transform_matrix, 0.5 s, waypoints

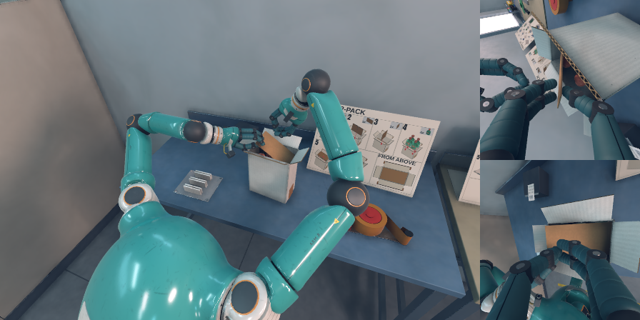R 546 11 1154, 8 51 -85, 16 -85 -50, 0, tips 0 -5 144, 12 3 146, -12 4 146. L 504 62 1101, 74 -54 -40, -10 50 -86, 7, tips 0 11 146, 12 -12 146, -12 -13 146. Base. Camera -61 -374 1624, 56 53 -64, 65 -76 -5
right matrix: 0.983 0.161 0.085 0.546 0.095 -0.852 0.515 0.011 0.155 -0.498 -0.853 1.154; gripper: 0.000; thumb: 0.000 -0.005 0.144; index: 0.012 0.003 0.146; middle: -0.012 0.004 0.146
left matrix: -0.661 -0.097 0.744 0.504 -0.678 0.504 -0.536 0.062 -0.323 -0.858 -0.399 1.101; gripper: 0.007; thumb: 0.000 0.011 0.146; index: 0.012 -0.012 0.146; middle: -0.012 -0.013 0.146
base: 0.000 0.000 0.000

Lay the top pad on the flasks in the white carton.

right matrix: 0.983 0.162 0.085 0.543 0.095 -0.851 0.516 0.018 0.156 -0.499 -0.852 1.152; index: 0.012 0.001 0.145; middle: -0.012 0.004 0.145
left matrix: -0.660 -0.097 0.745 0.497 -0.678 0.503 -0.536 0.100 -0.323 -0.859 -0.398 1.140; gripper: 0.009; thumb: 0.000 0.014 0.146; index: 0.012 -0.013 0.146; middle: -0.012 -0.012 0.146
